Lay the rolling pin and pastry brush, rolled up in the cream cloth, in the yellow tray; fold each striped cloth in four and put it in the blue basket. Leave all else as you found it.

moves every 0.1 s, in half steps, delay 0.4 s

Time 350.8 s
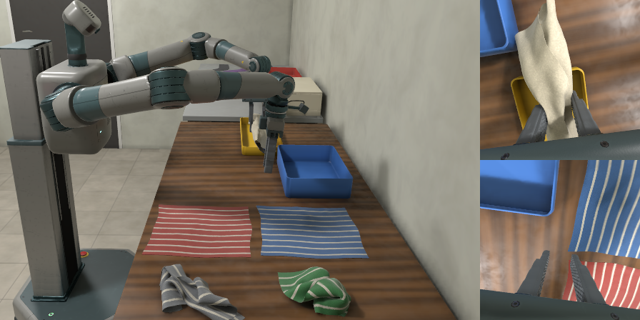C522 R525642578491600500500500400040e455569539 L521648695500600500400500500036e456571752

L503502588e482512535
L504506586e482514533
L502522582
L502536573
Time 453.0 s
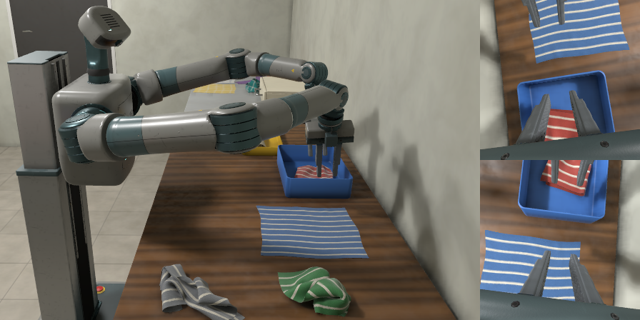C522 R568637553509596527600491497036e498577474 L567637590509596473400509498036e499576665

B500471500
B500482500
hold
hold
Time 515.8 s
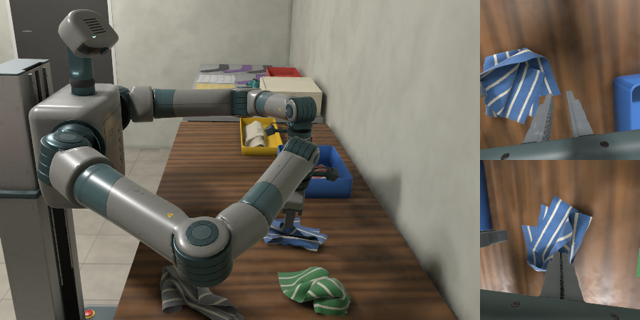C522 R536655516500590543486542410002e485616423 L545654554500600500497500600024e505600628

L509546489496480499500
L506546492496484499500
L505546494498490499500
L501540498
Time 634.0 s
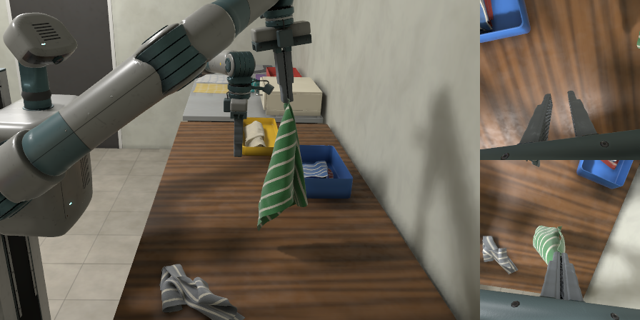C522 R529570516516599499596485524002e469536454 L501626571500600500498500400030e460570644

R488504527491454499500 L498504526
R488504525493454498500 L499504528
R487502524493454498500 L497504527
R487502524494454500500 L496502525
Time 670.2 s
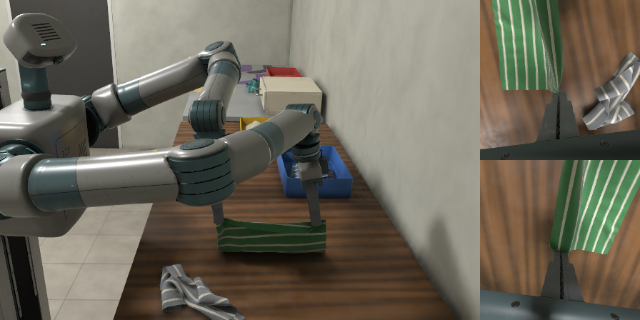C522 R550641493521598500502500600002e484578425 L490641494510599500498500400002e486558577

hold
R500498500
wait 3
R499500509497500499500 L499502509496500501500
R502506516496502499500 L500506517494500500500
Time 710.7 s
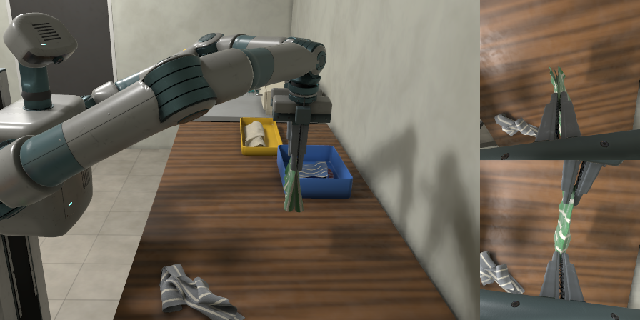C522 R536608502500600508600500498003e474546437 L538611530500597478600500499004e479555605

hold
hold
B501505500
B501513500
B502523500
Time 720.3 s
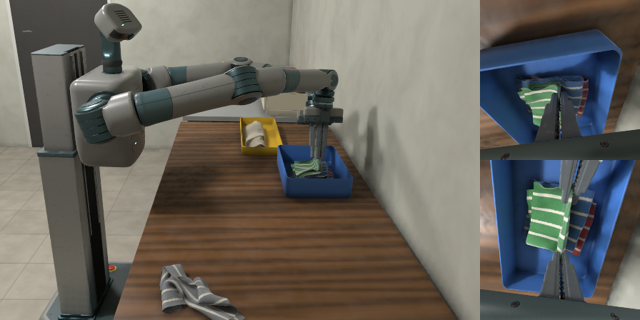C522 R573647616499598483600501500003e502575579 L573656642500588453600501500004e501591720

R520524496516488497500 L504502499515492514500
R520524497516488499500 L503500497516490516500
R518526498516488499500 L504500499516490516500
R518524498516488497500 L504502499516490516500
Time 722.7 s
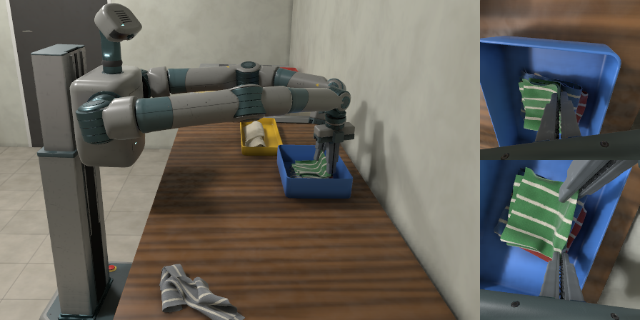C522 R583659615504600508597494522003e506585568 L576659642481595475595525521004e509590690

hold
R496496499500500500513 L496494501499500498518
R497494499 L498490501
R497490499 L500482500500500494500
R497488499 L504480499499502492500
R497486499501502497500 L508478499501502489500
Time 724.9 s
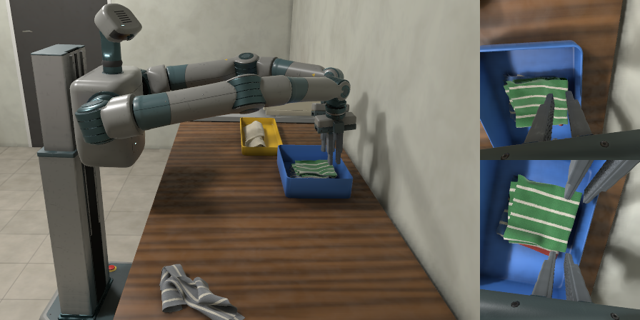C522 R585649613509599509599490511016e504577563 L585649643500597477599502510022e507582695

R497492499
R497496499
hold
hold
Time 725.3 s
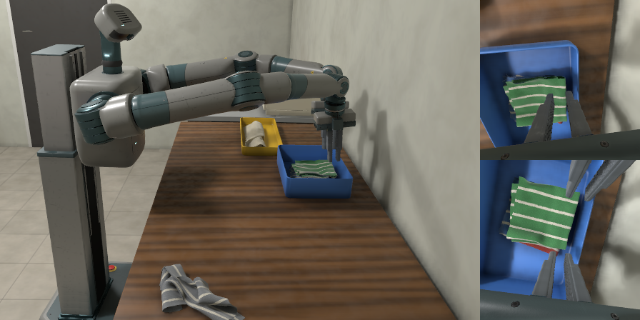C522 R584646612510599510599489509016e504575561 L586647643502597477600499508022e507581696

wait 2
R489490493500502500500 L487490504502504499500
R479482488501504502500 L477480508504506499500
R465470478499508504500 L462468513506510498500
R453464473498510507500 L453458516506512500500
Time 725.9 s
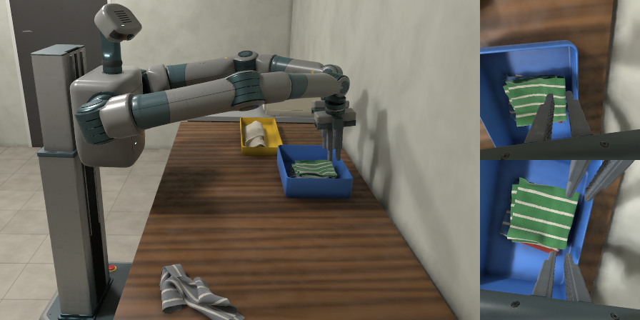C522 R584646612510599510599489509016e504575562 L586647643502597477600499508022e507581696

R448460469497512509500 L447456518506516500500
R448458469497512509500 L446454520508516499500
R448458469497512511500 L445454518508516499500e482460529
R447458469499512511500 L447454518508516499500
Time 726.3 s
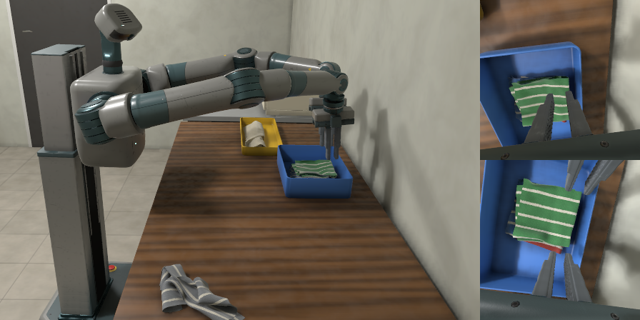C522 R580642610508599510599491505016e503570556 L581643645502598480600499504022e505577701

R453462473499510509500 L453460516506514500500
R463468477498508507500 L462468513504512501500
R477480487499506504500 L475480508
R487490494 L487490504
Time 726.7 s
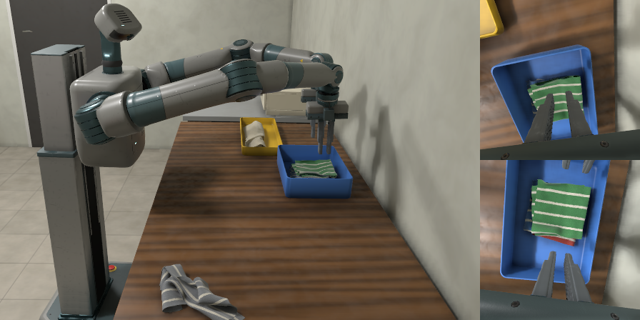C522 R572636605503600508600497498016e500564550 L573636648501599484600498495022e501570708

hold
hold
hold
hold
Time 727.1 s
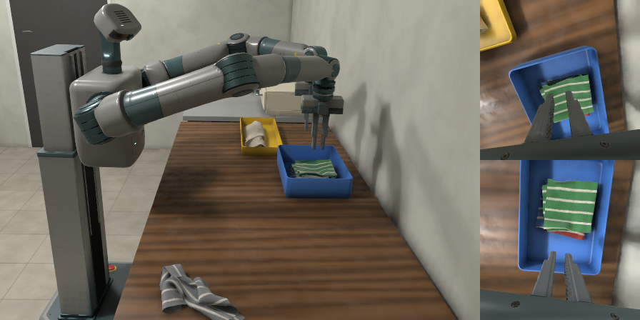C522 R567632602501600507600499494016e498561546 L568632650500599486599498489022e499567711

hold
hold
L499498498
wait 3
R488496496498508501514 L490496501502508499508
R479496488498516501500 L483494506504516499500
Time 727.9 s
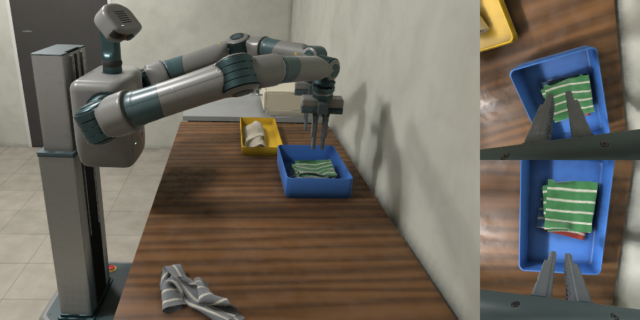C522 R567632602501600507600500494016e498561546 L568632650500599486599498489022e499566711

R468496479498528501500 L472490509506526498500
R460496473496536501500e484472470 L462488513508534497500
R454494469496542501500e481468468 L458486514508538497500
R450494470496544501500e479468469 L456486515508540497500
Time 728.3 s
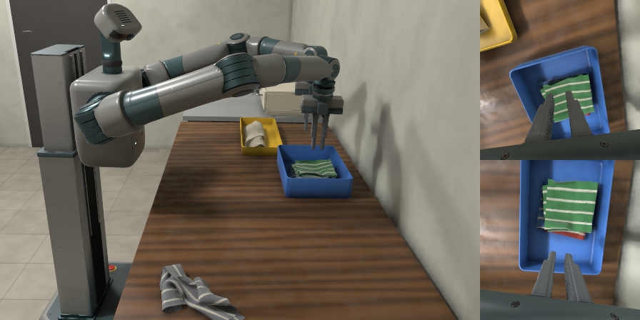C522 R567632602501600507600500492030e498560545 L568632650500599486599498487030e499566711

R451496468496544501500e478472467 L457488516508542497500
R451496468497544503500e480472471 L456490515509542497500
R451496468497544503500 L457488516509542497500
R450494470497544503500 L456488515509540497500
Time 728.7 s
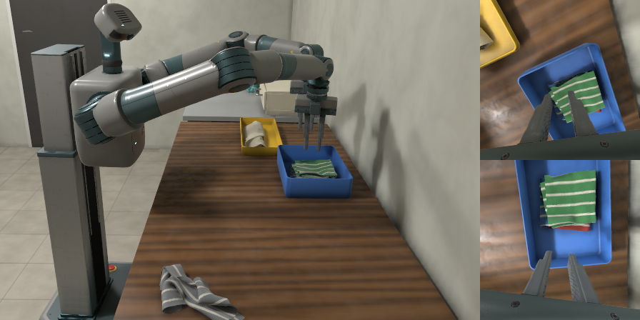C522 R560632598501600505596500472030e494554539 L562630652499600490595498469030e497564715

R450496470497544503500 L456488515508540497500
R450496470497544503500 L456488515508540497500
R450500470497544503500 L454490515506542498500
R448500471496542501500 L451490512504542501500
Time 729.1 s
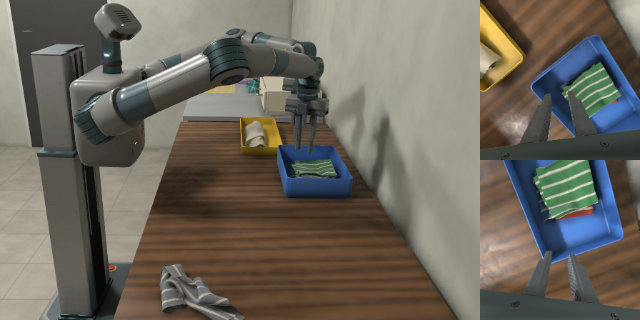C522 R553631593501600503586500449030e490548533 L556629655499600495585498447030e495562719

R446504472498544501500e479486469 L448492513503544501500
R445504474498544501500e481496462 L446494509502544499500
R443508475500544500500 L444496510500544500500
R444508477500544500500 L444496510500544500500
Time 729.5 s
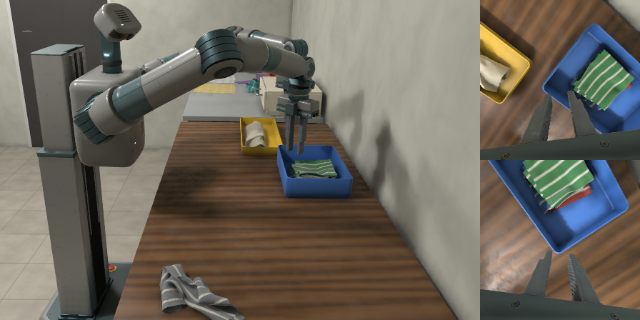C522 R545631589500600501570500429030e485544528 L549627657501600499570499429030e492561723

R444508477501544502500e481498462 L444496510500544500500
R444508477501544502500e484506459 L444496510500544500500
R445506474501544502500e482504460 L444496510501544502500
R445508474500544500500e478496465 L444496510501544502500
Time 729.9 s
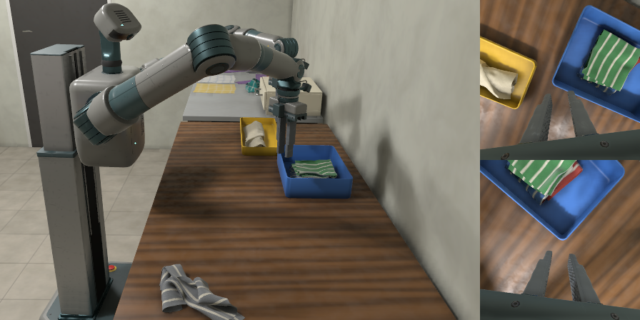C522 R536632584500600500551500414030e481541522 L540627659501600500550500414030e489561729

R443508475500544500500e480500465 L444496510501544502500
R444508477500542500500e483508461 L444496510500542500500
R451506480500538500500e487510466 L452496508500538500500
R461504484500530500500 L460496507500530500500
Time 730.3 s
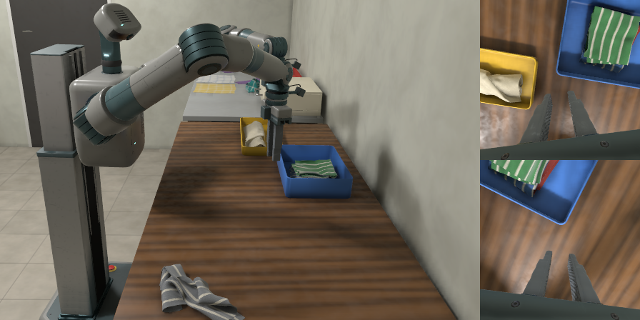C522 R527634580500600500527500404030e477541515 L531626661501600500527500404030e486561734

R475502489
L486498503501508502500
R495500497499504503500
hold
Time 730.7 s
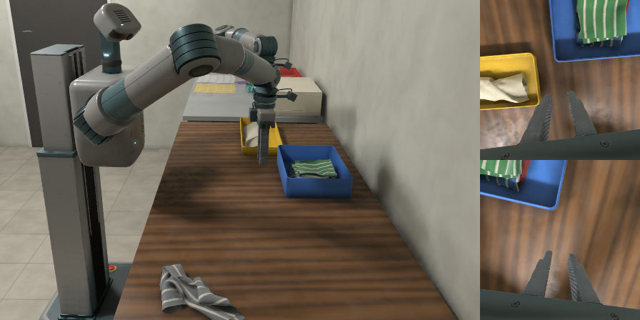C522 R519635577500600500504500400030e473541509 L523626663501600500504500400030e484562739

hold
R498498501500500500500
B500498500
B498493500
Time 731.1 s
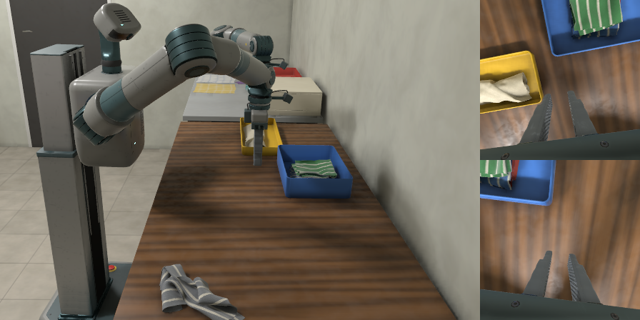C522 R517636576500600500498500400030e472541509 L521626663500600500498500400030e483562739

B495484501
B493475501
B491466501
B488459500
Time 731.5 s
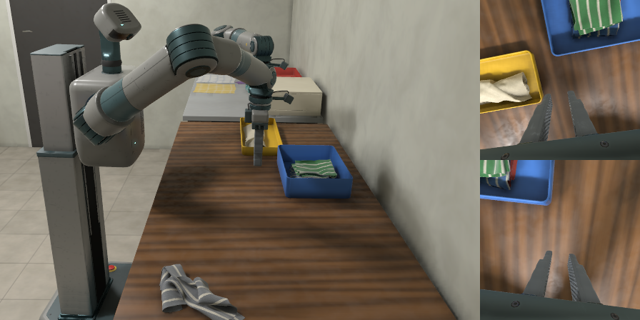C522 R517636576499600500498500400030e472541508 L521626663500600500498500400030e483562738

B486452501
B485446501
B483440501
B482436501
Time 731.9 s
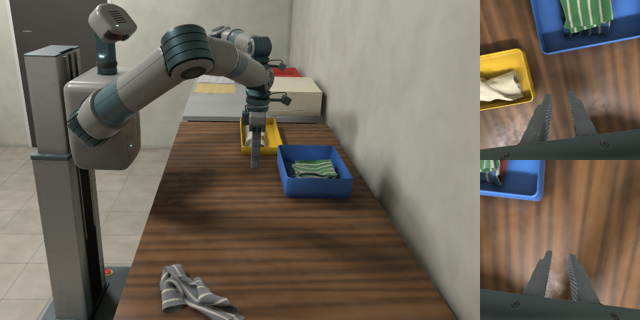C522 R513635565499600499498499400030e468541495 L517626652500600500498500400030e479562726

R497500497 B481432501
B480430501
B479428502
B479428502
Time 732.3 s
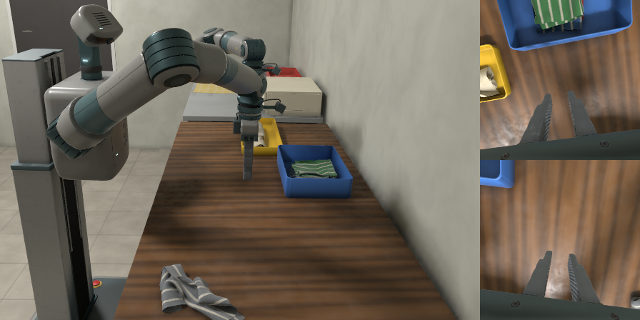C522 R507636543499600499498499400030e462541472 L510626630500600500498500400030e471562702

B480429501
B481432501
B482434501
B482438501
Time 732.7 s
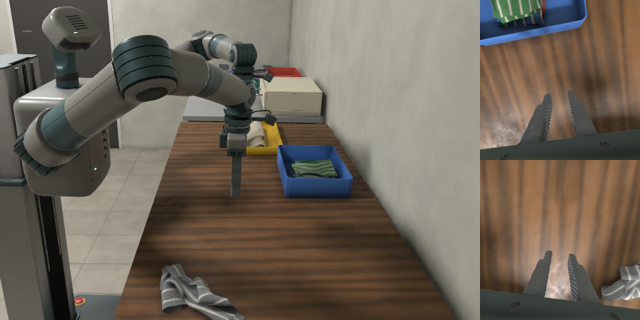C522 R498636514499600500499500400030e453541443 L501626602500600500499500400030e462562674

B483443501
B485449501
B488455501
B490463501
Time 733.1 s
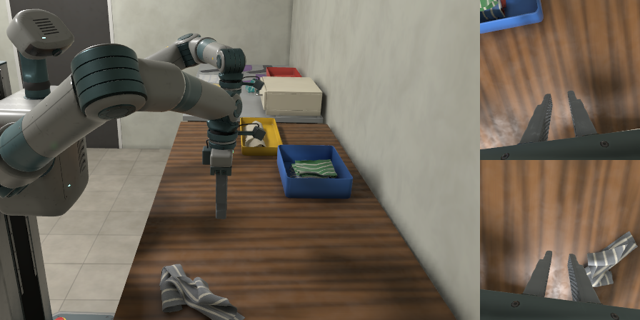C522 R490636487499600500499500400030e446541416 L493626574500600500499500400030e454562647

B492471501
B494479500
B497488500
hold
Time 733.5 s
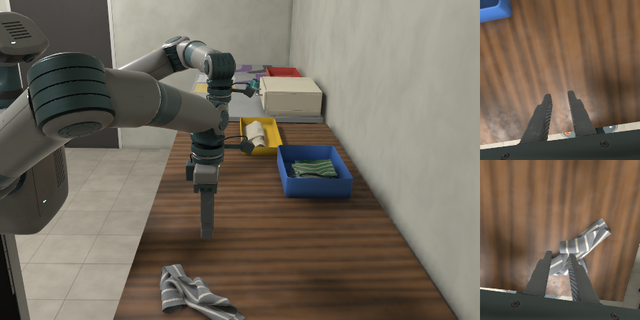C522 R484636466500600500499500400030e440541397 L487625554500600501500501400030e448562628

hold
L499500504
hold
hold
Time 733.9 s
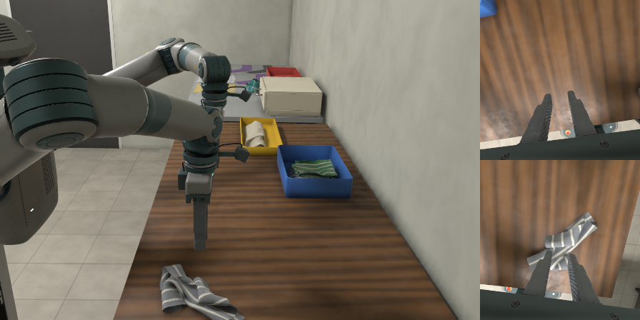C522 R482636459500600500499500400030e439541391 L485626546500600501500501400030e446562622

R497502499500492500496
R499504503500484500500
R500510506500472500500
R501512508500464500500
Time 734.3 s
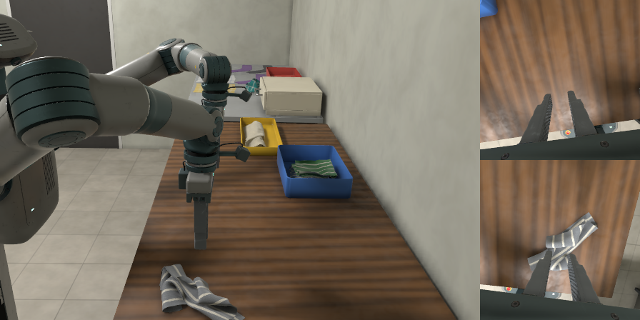C522 R482636460499600500500500400030e439541392 L485626547500600500500500400030e446562622

R500514508502458499500
R499514509502456499500
R500514508500456500500
R501514510500456500500
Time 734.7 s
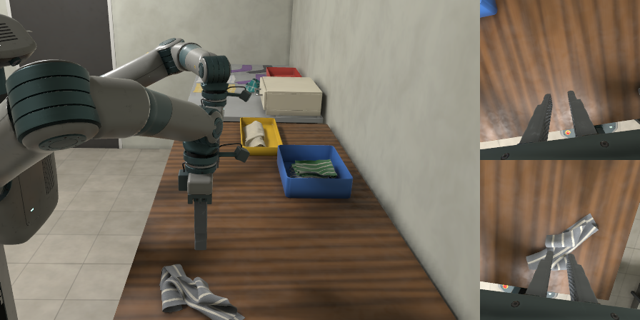C522 R482637460499600500509500400026e440543392 L485626547500600500500500400030e446562622

R501516510500456500500
R500516508502456499500e514518504
R499514509501456497500e514518504
R499514509499456498500e514518504
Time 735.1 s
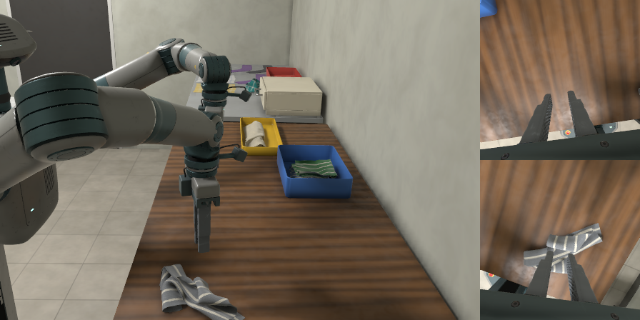C522 R482639462499600500534500406026e443546391 L485626547500600500500500400030e446562622

R499514509500456500500e516522505
R500516508500456500500
R500516508500458500500
R500516508502458499500
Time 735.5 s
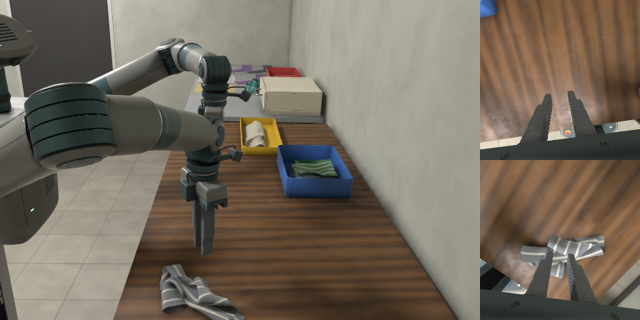C522 R483642463500600500556500417026e445549392 L485626547500600500500500400030e446562622

R500518506502456499500
R497522505501456502500
R497524505501456502500
R497524505501456502500
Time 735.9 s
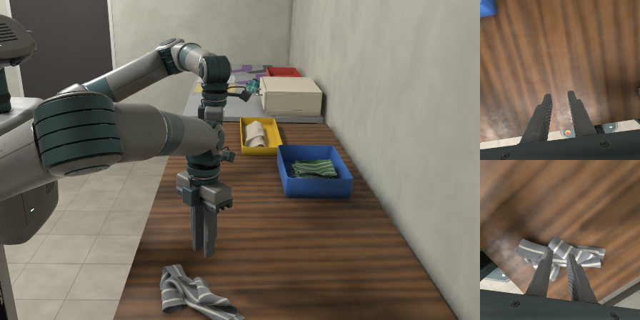C522 R483645465500600500575500434026e447552392 L485626547500600500500500400030e446562622

R497526505500456500500e516526503
R497526505500456500500e514522506
R497526505501456502500e514522506
R499526504501456502500
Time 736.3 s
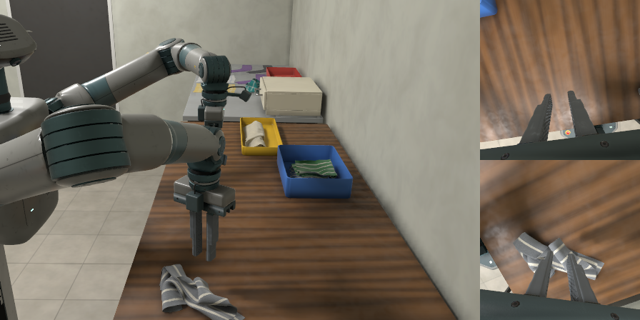C522 R483649466499600500589501455026e449557392 L485626547500600500500500400030e446562622

R499526504501456502500
R497526505501458502500
R497522503501464502500
R497516503500470500500
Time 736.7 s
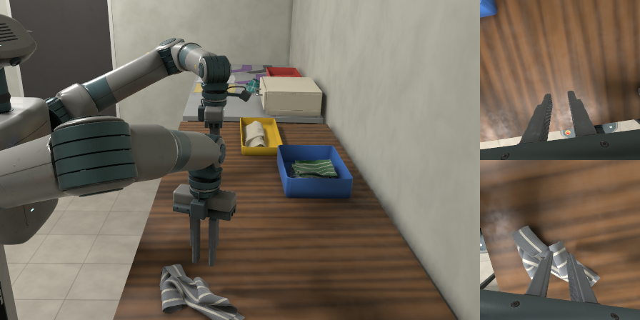C522 R483653467498600500598502479026e451560392 L485626547500600500500500400030e446562622

R498510501
R498504501502490499500
hold
hold
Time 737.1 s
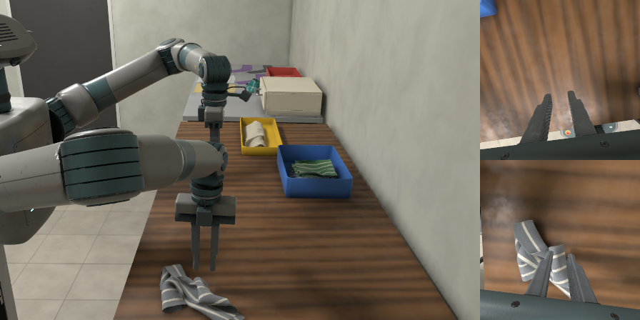C522 R483658467497600500600503502026e453564393 L485626547500600500500500400030e446562622

hold
R498506501498496501496
R499514503498490501500
R499526503498484501500
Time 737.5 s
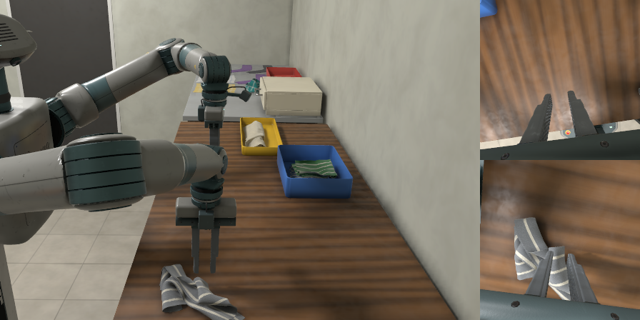C522 R483659467497600500600503508026e454565392 L485626547500600500500500400030e446562622

R499534503499480503500
R499538503499482503500
R497538503501486502500e514524512
R496534501
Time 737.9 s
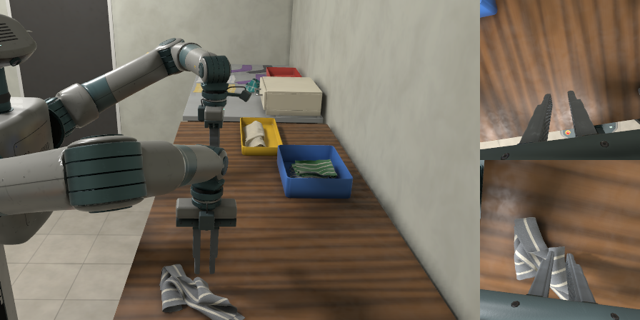C522 R483660468497600500599503511022e455566393 L485626547500600500500500400030e446562622

R498526501
R497516499
R497508499
hold
